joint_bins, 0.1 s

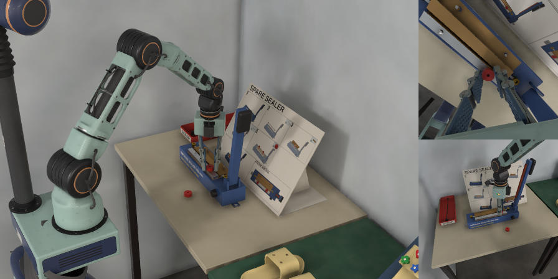R joints -15 36 4 96 -3 48 145, 529 158 892, 0 0 -100, 81 -58 0, 26. Torso joints 332. Camera -348 -1347 1979, 44 75 -50, 87 -50 0

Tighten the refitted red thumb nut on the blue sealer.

124 128 122 128 133 128 147 1 128
